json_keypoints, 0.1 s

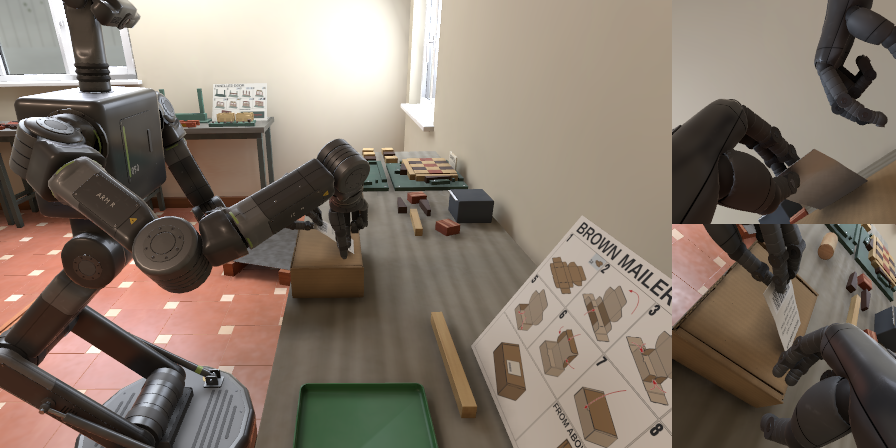R 547 -164 918, 7 -3 -100, 1 100 -3, 36, tips 15 21 124, 23 72 126, 6 72 125, -10 40 66, -22 39 59. L 485 -44 925, 88 9 -46, -47 4 -88, 0, tips 15 -39 123, 24 -51 125, 6 -50 125, -10 -43 56, -22 -41 51. Base. Camera 541 -955 1304, -1 92 -39, 100 0 -2
{"right": {"points": [538.4, -160.0, 1037.8, 546.6, -192.1, 919.1, 547.4, -136.3, 917.2], "thumb": [14.9, 21.3, 124.5], "index": [23.4, 72.3, 125.7], "middle": [6.2, 71.9, 124.9], "ring": [-10.4, 40.0, 65.9], "little": [-21.5, 39.2, 59.4]}, "left": {"points": [379.7, -54.9, 980.3, 480.8, -43.4, 915.9, 490.1, -44.1, 933.6], "thumb": [14.9, -39.1, 123.5], "index": [23.7, -50.7, 125.1], "middle": [6.2, -50.3, 124.7], "ring": [-10.1, -43.5, 55.7], "little": [-21.9, -41.3, 50.9]}, "base": [0.0, 0.0, 0.000]}

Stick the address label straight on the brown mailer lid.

{"right": {"points": [538.5, -160.2, 1038.0, 546.7, -192.4, 919.3, 547.4, -136.4, 917.4], "thumb": [14.8, 21.1, 124.4], "index": [23.5, 72.5, 126.0], "middle": [6.2, 72.1, 124.9], "ring": [-10.5, 40.0, 66.0], "little": [-21.2, 38.5, 59.3]}, "left": {"points": [376.1, -55.5, 968.5, 472.4, -43.5, 897.1, 483.0, -44.4, 914.1], "thumb": [14.0, -48.5, 119.9], "index": [22.9, -47.5, 123.9], "middle": [5.8, -45.8, 122.6], "ring": [-10.3, -43.7, 55.5], "little": [-21.1, -40.6, 51.6]}}
